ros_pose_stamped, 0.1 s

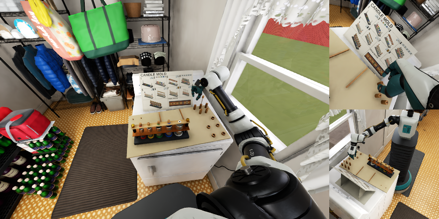R 512 -489 1114, 0 1 -100, 100 -3 0, 13, tips 15 27 124, 15 67 126, 6 43 74, -10 40 66, -21 39 59. Base. Head -26 43. Camera 77 -58 1556, 65 -31 -69, -44 -90 -1
pose: {position: {x: 0.5120, y: -0.4893, z: 1.1137}, orientation: {x: -0.716, y: -0.698, z: -0.003, w: 0.001}}
gripper: {position: 0.0134}
thumb: {thumb_x: 0.0151, thumb_y: 0.0266, thumb_z: 0.1245}
index: {index_x: 0.0150, index_y: 0.0669, index_z: 0.1257}
middle: {middle_x: 0.0059, middle_y: 0.0429, middle_z: 0.0736}
ring: {ring_x: -0.0098, ring_y: 0.0401, ring_z: 0.0657}
little: {little_x: -0.0210, little_y: 0.0392, little_z: 0.0593}
base: {forward: 0.0000, left: 0.0000, turn_left: 0.000}
head: {pan: -0.451, tilt: 0.752}

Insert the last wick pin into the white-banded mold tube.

pose: {position: {x: 0.5283, y: -0.5365, z: 1.1124}, orientation: {x: -0.771, y: -0.637, z: 0.000, w: -0.004}}
gripper: {position: 0.0137}
thumb: {thumb_x: 0.0149, thumb_y: 0.0264, thumb_z: 0.1245}
index: {index_x: 0.0148, index_y: 0.0665, index_z: 0.1257}
middle: {middle_x: 0.0057, middle_y: 0.0431, middle_z: 0.0739}
little: {little_x: -0.0214, little_y: 0.0392, little_z: 0.0588}
base: {forward: -0.0002, left: 0.0000, turn_left: 0.000}
